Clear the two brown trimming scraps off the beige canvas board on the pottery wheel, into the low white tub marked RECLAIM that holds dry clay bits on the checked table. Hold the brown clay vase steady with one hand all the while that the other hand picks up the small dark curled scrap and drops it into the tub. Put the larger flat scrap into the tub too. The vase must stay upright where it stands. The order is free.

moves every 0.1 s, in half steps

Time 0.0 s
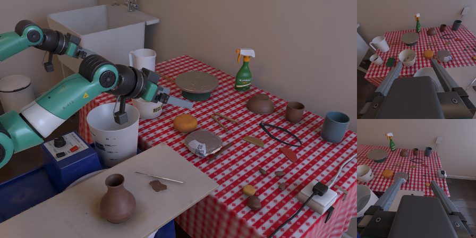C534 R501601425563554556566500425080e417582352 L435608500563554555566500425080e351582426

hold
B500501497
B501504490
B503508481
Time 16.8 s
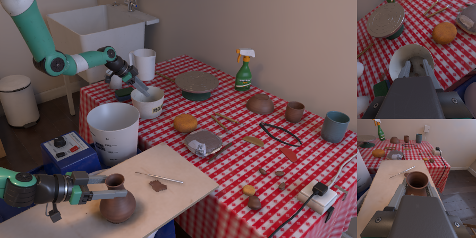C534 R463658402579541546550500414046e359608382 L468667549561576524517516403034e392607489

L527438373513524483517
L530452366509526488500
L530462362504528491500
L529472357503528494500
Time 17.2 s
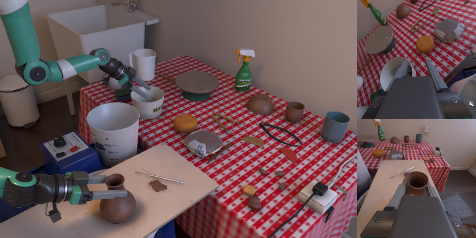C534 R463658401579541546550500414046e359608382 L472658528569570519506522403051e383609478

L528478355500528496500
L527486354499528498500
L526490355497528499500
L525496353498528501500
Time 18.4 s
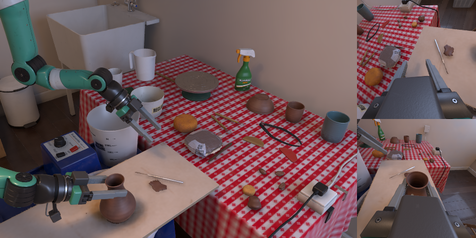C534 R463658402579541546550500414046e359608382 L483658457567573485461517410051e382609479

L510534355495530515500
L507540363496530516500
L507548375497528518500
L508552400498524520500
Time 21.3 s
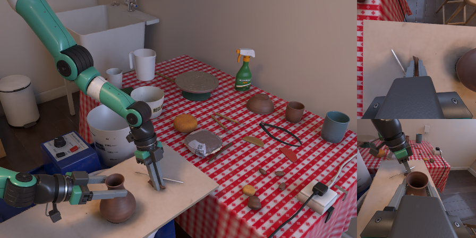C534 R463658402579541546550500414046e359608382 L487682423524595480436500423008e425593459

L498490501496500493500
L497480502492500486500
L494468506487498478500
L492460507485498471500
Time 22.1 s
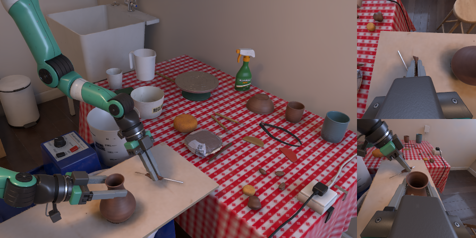C534 R463658402579541546550500414046e359608382 L486673425544585469437504422005e406605468

hold
hold
hold
hold
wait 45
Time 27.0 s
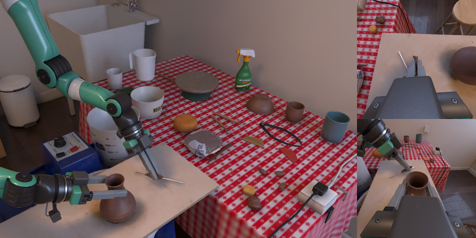C534 R463658402579541546550500414046e359608382 L486672425545583469438504422004e405605469

R500500500500500500534 L496480516501494490500
L490460534500488481500
L483444566502482476500
L481440593504476475500
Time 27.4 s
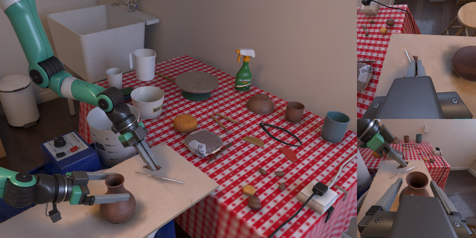C534 R463658401579541546550500414077e359608382 L484667429553580471442509419004e398607472

L482442615503474477500
L482448627505472481500
L482456634504472484500
L482462638505472485500
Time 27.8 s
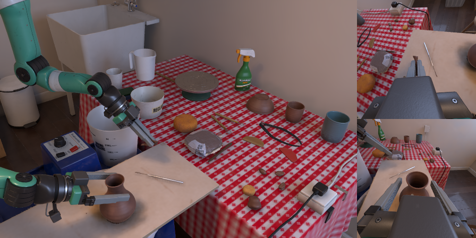C534 R463658402579541546550500414080e359608382 L481658452566573483458517411004e383609479

L483468640505472488500
R496498498498500501500 L481472641506472490500
R481490488493500500500 L481476641504470491500
R463480477483500499500 L480482642505470492500
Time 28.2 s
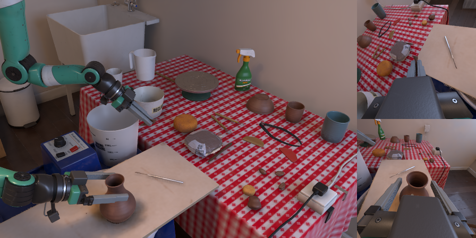C534 R463658401579541546551499414080e358609382 L478653472571570493471521407004e373608479

R443470466475500496500 L479488645503472494500
R429464458469500495500 L479492645503472494500
R422460455466500494500 L479496645504472495500
R421460454466500494500 L479500645502472496500
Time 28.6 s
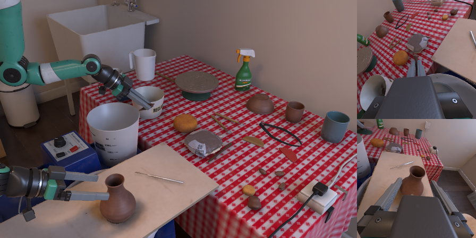C534 R450651394580547538550482416080e346608386 L474652498574567507488523403004e371607475

R429462458469500495500 L479506645501472497500
R440468466475500496500 L477512646502472499500
R462480478483500499500 L478520643500474500500
L477528642499474503500
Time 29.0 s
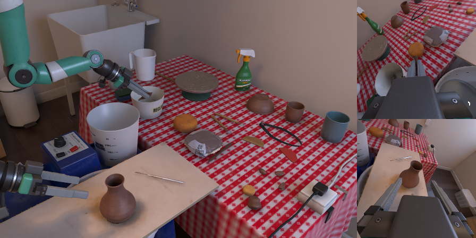C534 R441647389581550531550470419080e336605391 L471654521573566517503523403004e376608474

R495496496 L478538639494474506500
L480546635492474510500
L481560630488476514500
L485572620485476518500
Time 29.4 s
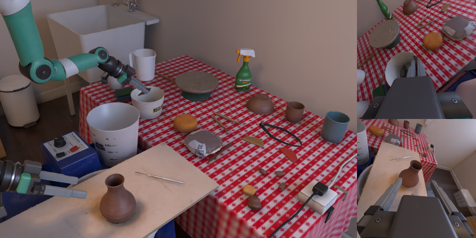C534 R441646388581551531550469419080e335605392 L468662542567571523515518403004e386608481

L491586603480480526500
L496592584475484529500
L502588559473490530500
L506576538473494530500
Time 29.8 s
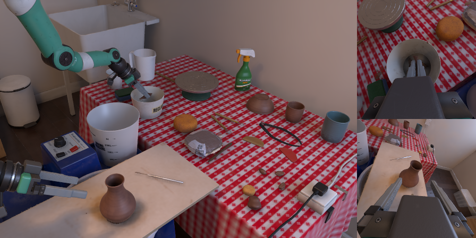C534 R441646388581550531550469419080e335605392 L468677556553583518521507402004e398605498

L507560519478496525500
L507546508482498520540
L503528501489500513540
L500514500495500508540
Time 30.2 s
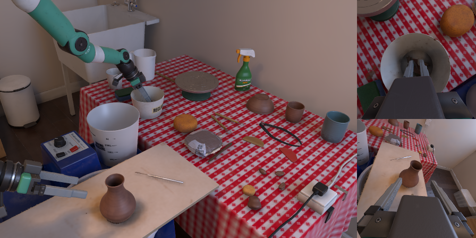C534 R441646388581550531550469419080e335605392 L469684558545589510522500402016e409597511

L497504499498500504530
hold
L500500500
L500498500502500499500
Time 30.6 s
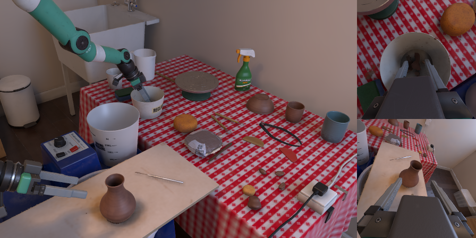C534 R441646388581551531550469419080e335605392 L469684558543590509522500402046e410596512

L497482499508498493500
L492462498512498486500
L486438496519496477500
L485420498523496472500
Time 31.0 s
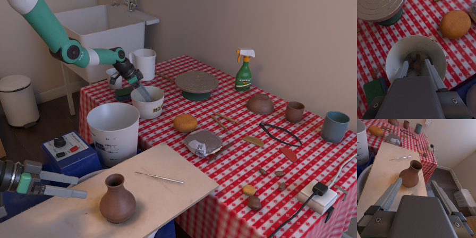C534 R441646388581551531550469419080e335605392 L467678558550585517523505403046e403601505

L486408496527496470500
L488404495527496470500
L494408497524496474500
L496418498519496477500
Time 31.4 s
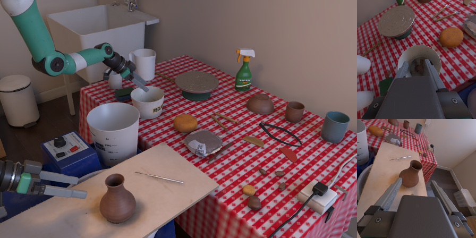C534 R441646388581551531550469419080e335605392 L465664557561574528527514405046e393607492

L499442498514498485500
L500468500
hold
hold
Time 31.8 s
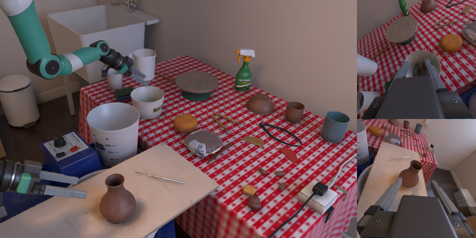C534 R441646388581551531550469419080e335605392 L465657557565568533529518406046e390608488

hold
hold
hold
hold
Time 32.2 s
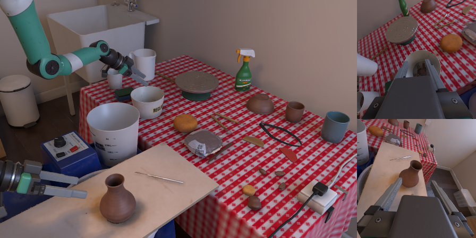C534 R441646388581551531550469419080e335605392 L465657557565568533529518406046e390608488

hold
hold
hold
hold
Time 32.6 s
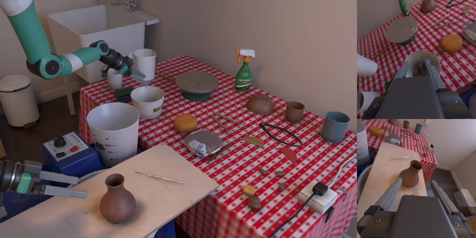C534 R441646388581551531550469419080e335605392 L465657557565568533529518406046e390608488

done
